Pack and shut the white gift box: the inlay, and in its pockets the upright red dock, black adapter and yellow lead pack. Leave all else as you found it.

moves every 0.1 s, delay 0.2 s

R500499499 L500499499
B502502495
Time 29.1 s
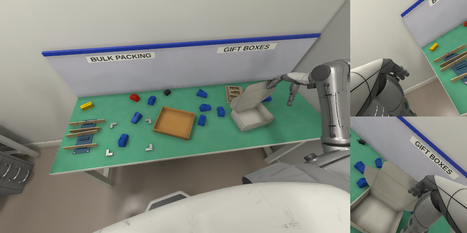C554 R626622373500600500469500595104t509490633i525612635m507613635r489613631e627614275 L331618299500600500531500405104t509510633i525388635m506387635r489387631e361597195 E482554

B505508482
B511515465
B517522449
B521526438
B523529431
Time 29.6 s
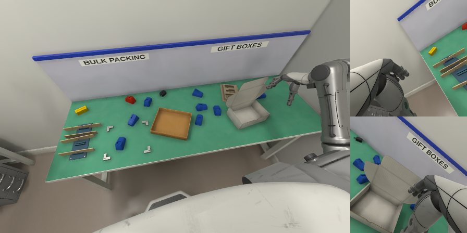C554 R626622373500600500469500595104t509490633i525612635m507613635r489613631e626614277 L331617299500600500531500405104t509510633i525388635m506387635r489387631e362597193 E482554

B524529429
B522528433
B519524442
B514519455
B509512471
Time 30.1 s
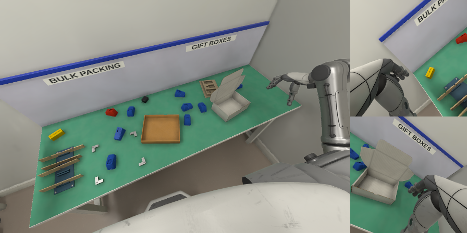C554 R626622372500600500469500595104t509490633i525612635m507613635r489613631e627614274 L331618299500600500531499405104t509510633i525388635m506387635r489387631e362596195 E482554

hold
R502500499
hold
hold
hold
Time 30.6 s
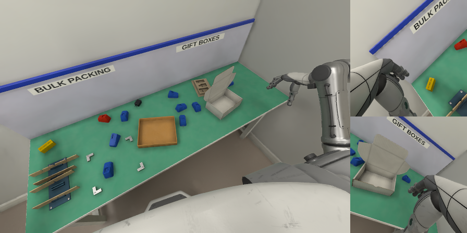C554 R626622372500600500469500595104t509490633i525612635m507613635r489613631e627614275 L331618299500600500531500405104t509510633i525388635m506387635r489387631e361596195 E482554

hold
hold
hold
hold
Ri498500500m499490500r500496501
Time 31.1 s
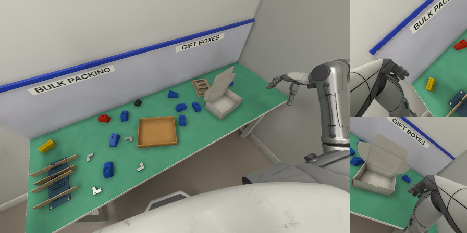C554 R626622373500600500469500595104t509490633i525612635m507613635r489613631e627614275 L331618299500600500531500405104t509510633i525388635m506387635r489387631e361596195 E482554

Ri495500500m498463491r499475498
Ri493500500m499442467r499439478
Ri494500499m501451451r501439450
Rr502465446
Rm501494483r502492466
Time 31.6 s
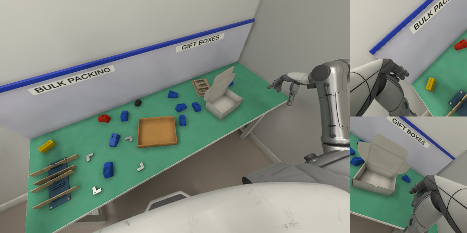C554 R626622373500600500469500595080t509490633i519612635m505560613r487563619e627614275 L331618299500600500531500405104t509510633i525388635m506387635r489387631e361596195 E482554

hold
Rm500500495r500500496
R501499502t501504501i500501500
R504499509t501508501i499497500
R506500519t502510501i500494500
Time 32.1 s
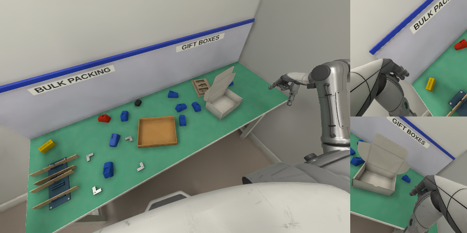C554 R626622373500600500469500595070t509491633i517607636m506547582r489544572e627614275 L331618299500600500531500405104t509510633i525388635m506387635r489387631e361596195 E482554

R509501533t502510500i500491500
R508501544t502509500i500491500
R503502550t499500500i500499500
R496503553501501498500t500513500i500487500m501500498r500500498
R488504552502501497500t500501500i500500499m500500499r500499500
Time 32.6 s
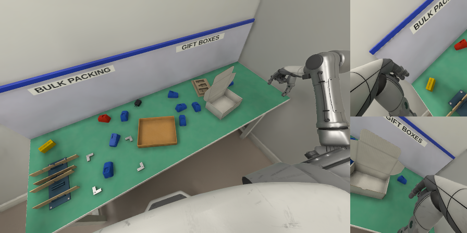C554 R629623388500600499469501595051t511505634i516596636m506547581r489544571e627609286 L331618299500600500531500405104t509510633i525388635m506387635r489387631e361596195 E482554

R483504551503502496500t500501499i500499499r500500501
R478505550503502496500t500498499r500500501
R476505549503502496500i500499500
R473506548502502496500t500501500
R471506547502502496500
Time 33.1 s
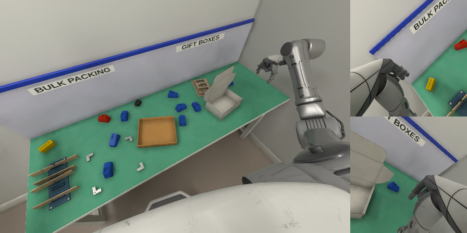C554 R621626417505600501472501596046t512508634i516594635m506547580r489543571e616602312 L331618299500600500531500405104t509510633i525388635m506387635r489387631e361596195 E482554

R469506546503502496500
R467506545503502496500
R466506543503501496500
R464506542502501496500
R463506541502502496500
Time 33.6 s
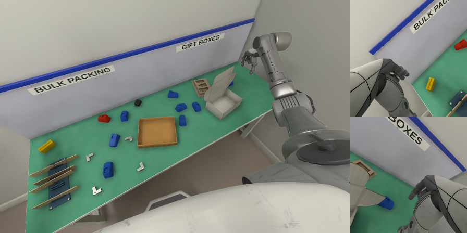C554 R607629439510599502475501597045t512509634i516593635m506547580r489543571e603597327 L331618299500600500531500405104t509510633i525388635m506387635r489387631e361596195 E482554

R460506539503502496500
R457507536503502496500
R456506530502501496500
R461503519502501496500
R467502510502501496500
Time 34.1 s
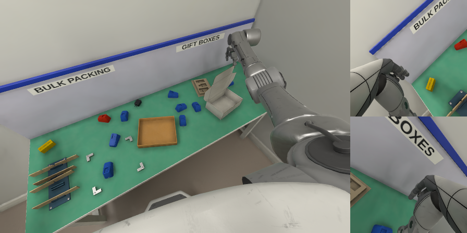C554 R588633459516599504478500597045t512509634i516593635m506547580r489543571e579584345 L331618298500600500531500405104t509510633i525388635m506387635r489387631e362596194 E482554

R470504506
R470504501501500498500e480501502
R471503494501501498500e499528491
R473505488501501498500
R472505484501501498500
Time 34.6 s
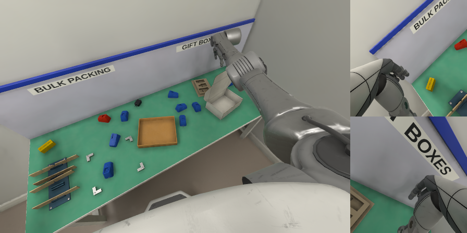C554 R570636463522597505479499598045t512509634i516593635m506547580r489543571e563580349 L332618298500600500531500405104t509510633i525388635m506387635r489387631e362596194 E482554

R466511475501501498500
R464519468500501498500
R470528466500501499500
R478534471
R487540478
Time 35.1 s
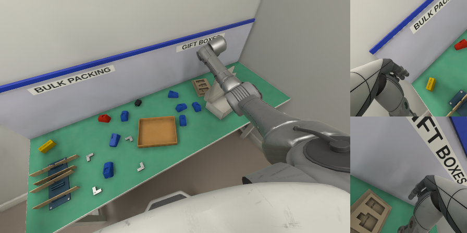C554 R555641453525597507480498598045t512509634i516593635m506547580r489543571e565597341 L332618298500600500531500405104t509510633i525388635m506387635r489387631e362596194 E482554

R493539487
R497531493
R499519497
R501509498
hold
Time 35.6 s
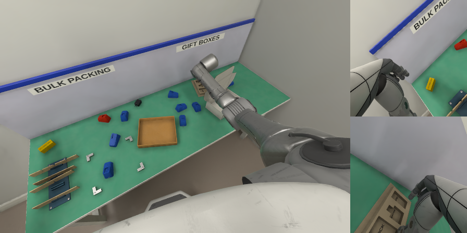C554 R550659445525597506481499598045t512509634i516593635m506547580r489543571e564609333 L332618298500600500531500405104t509510633i525388635m506387635r489387631e362596194 E482554

hold
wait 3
R501498499
R502498499
hold
hold
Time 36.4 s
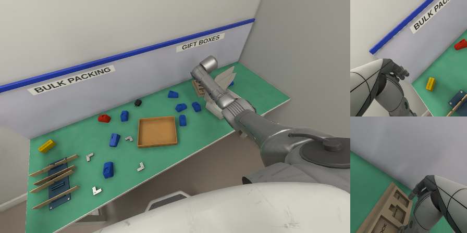C554 R550660445525597506481499598045t512509634i516593635m506547580r489543571e563610333 L332618298500600500531500405104t509510633i525388635m506387635r489387631e362596194 E482554

hold
R501506500
R501513502
R501518502
R501518502
R501516500
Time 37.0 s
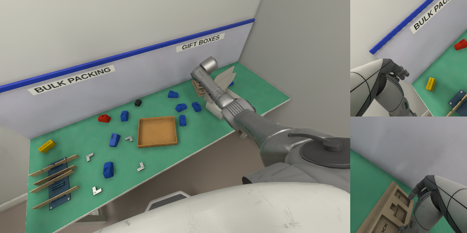C554 R550663446525597506481499598045t512509634i516593635m506547580r489543571e562610333 L332618298500600500531500405104t509510633i525388635m506387635r489387631e362596195 E482554

R501512500
R501507499
hold
hold
Ri500498500
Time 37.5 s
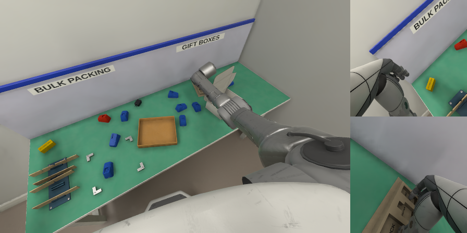C554 R550671446525597506481499598045t512509634i516593635m506547580r489543571e559609334 L332618298500600500531500405104t509510633i525388635m506387635r489387631e362596194 E482554

Rt501504500i500495500
R501499499500501500500i500495500
Ri500495500
Rt501503500i500495500
Ri500495500
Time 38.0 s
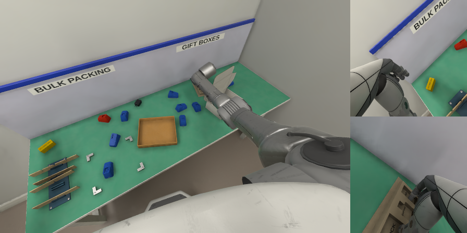C554 R550671446525597506482499598039t512512634i516587635m506547580r489543571e559609334 L332618298500600500531500405104t509510633i525388635m506387635r489387631e362596194 E482554

Rt500498500i499500500
Rt500504500i500495500r500500499
Rt500510500i501490499m501500497r500500497
Rt501515499i502486498r500500497
Rt500514499m500500497r500500497
Rt500515499i501485498m500500497r500500497
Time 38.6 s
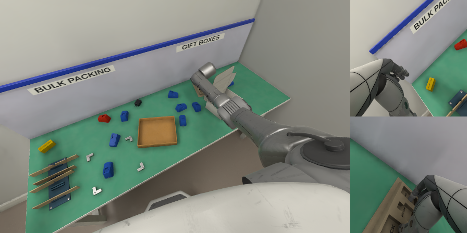C554 R550671446525597506482499598036t513514634i516584635m507547577r489543569e559609334 L332618298500600500531500405104t509510633i525388635m506387635r489387631e362596194 E482554

Rt501515498i501486498m500500497r500500497
Rt501514498m500500497r500500497
Rt501514498m500500497r500501497
Rt501514499m500500497r500501497
Rt501514499m500500497r500501497 Li499500500m500507500r500502500
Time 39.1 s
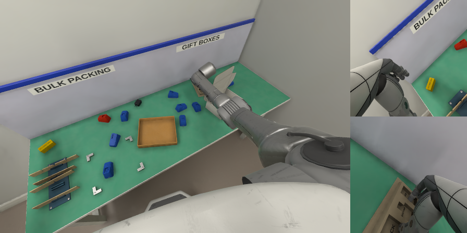C554 R550671446525597506482499598035t513514634i517583635m507547573r489544565e559609334 L332618298500600500531500405104t509510633i525388635m506387635r489387631e362596194 E482554

Rt501514499m500500497r500501498 Li496500500m499528494r499521500
Rt501514498m500501497 Li493500500m499553474r499555485
Rt501514498r500502499 Li493500500m500553451r500562458
Rt501514498 Lr501541444
Rt501514499 Lr502513459
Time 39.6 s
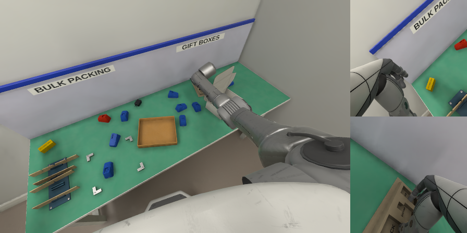C554 R550671446525597506482499598035t513514634i517583635m507548568r489546561e559609334 L332618298500600500531500405078t509510633i518388635m505443607r488443613e362596194 E482554

Rt501514499 Lm501502492
Rt501514499 Lm501501494r501500495
Rt501514499
Rt501514499 Lm500500498
Rt501514499
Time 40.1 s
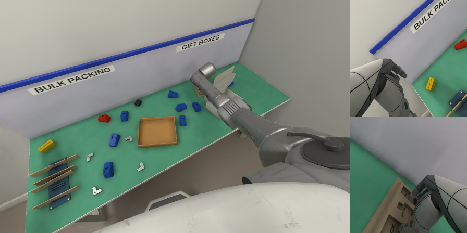C554 R550671446525597506482499598035t513514634i517583635m507549568r489547560e559609334 L332618298500600500531500405074t509510633i516388634m507453580r490457572e362596194 E482554

Rt501514498
Rt501514498
Rt501514498
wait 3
R501490499 L502506505500501500500t501495501i500508502
R501479499500499500500 L502514511500503500500t501492501i500511502
R501465499500498500500 L502521516499509500500t502490501i500508501
R501454498500495500500 L503523518498515500500t502490500i500504500
R501447498500490501500 L503524519497518500500t501497500i500503500
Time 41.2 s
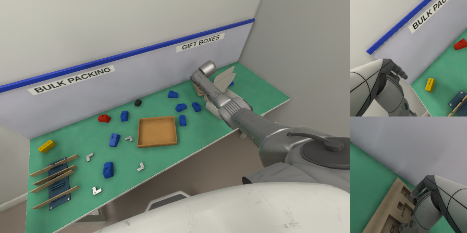C554 R550667446525597506481499598035t513514634i517583635m507549568r489547560e560609334 L332621301501600500529499404065t509505634i516395636m507453580r490457571e362597196 E482554

R501447497500485501500 L503524519497519500500t501498500i500503500
R502449497500482501500 L503525519498519500500t500498500i499503500
R501451497500481501500 L504525519498519501500t500491500i500508500m500500499r500500499
R501452496499481501500 L504525519497519501500t500501500i500499500m499500500r499500500
R501453494499480501500 L503524519497519501500t500499500i500501500m500500501
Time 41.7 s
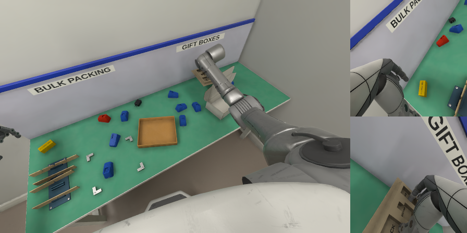C554 R550643445523597512463498593035t513514634i517583635m507549568r489547560e571607334 L333634310500600494499494400053t511497634i516401636m507453580r490457571e360597207 E482554

R501454492499480501500 L503525519498519501500t500503499i500498499m500500501
R501454490500480501500 L503525519498519502500
R501454486500481502500 L503524517498518502500t500501500i500499500
R503456482499481502500 L503523516498517502500
R506461475499481501500 L502521512499512501500
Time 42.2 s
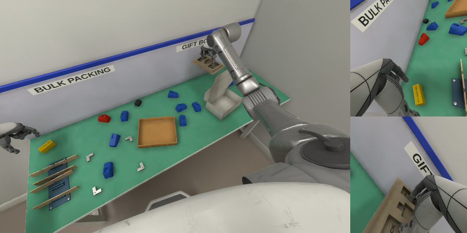C554 R549617442517597519431498572035t513514634i517583635m507549568r489547560e583597337 L334649321495599489462488408051t511495634i516403635m506453581r489457571e360598226 E482554

R508468468499480501500 L502518507499507501500
R512477462499480501500 L502510502
R515483459499480501500
R519490458498481501500
R520494458498481501500 L500499499
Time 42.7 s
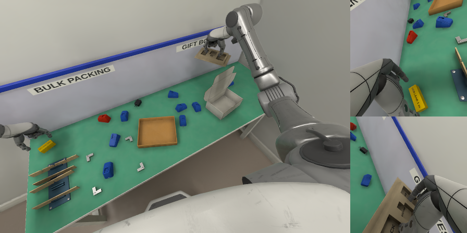C554 R552602429509597523412497548035t513514634i517583635m507549568r489547560e593593335 L334658326492599488448486415051t511495634i516403636m506453581r489457571e361600234 E482554

R521499458498480501500
R522501458498480501500
R524503459498481501500
R524505460498481501500
R524508461498480501500e526496479
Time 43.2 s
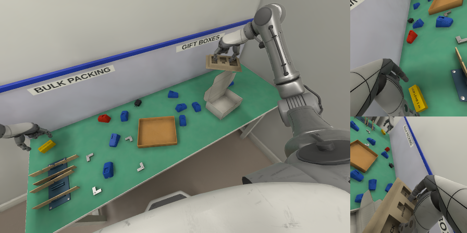C554 R562599406500597524401496512035t513514634i517583635m507549568r489547560e611595322 L334658326492599488449486415051t511495634i516403636m506453581r489457571e361600234 E482554

R525511463498480501500e529490478
R525516466498480500500e526490478
R524522471498481500500e523489480
R519531484498481501500e514489491
R514537497498481501500e504490503
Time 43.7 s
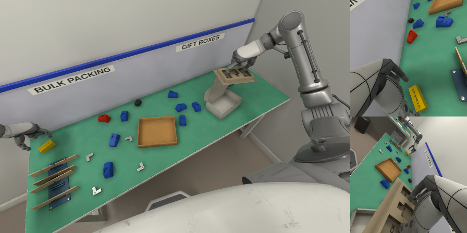C554 R574606388491597521403496478035t513514634i517583635m507549568r489547560e624592310 L334658326492599488449486415051t511495634i516403636m506453581r489457571e361600234 E482554

R508541509498481500500e491494516
R503544516499482499500e484493524
R499547518500485499500e478499526
R498549516500489499500
R498550512500494500500
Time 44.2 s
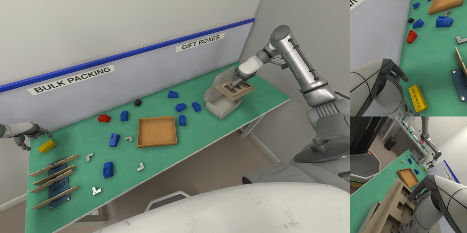C554 R578624389485598514414494450035t513514634i517583635m507549568r489547560e623589314 L334658326492599488449486415051t511495634i516403636m506453581r489457571e361600234 E482554

R498547508
R499537504501500499500
R499524501501500499500
R500511499
hold
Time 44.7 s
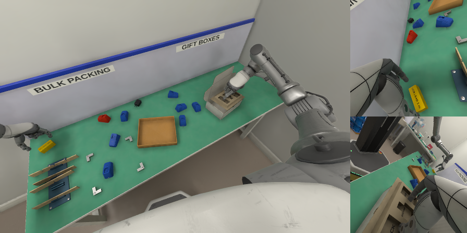C554 R578649394484598512420494441035t513514634i517583635m507549568r489547560e611595321 L334658326492599488449486415051t511495634i516403636m506453581r489457571e361600234 E482554

hold
hold
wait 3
L501498499
hold
hold
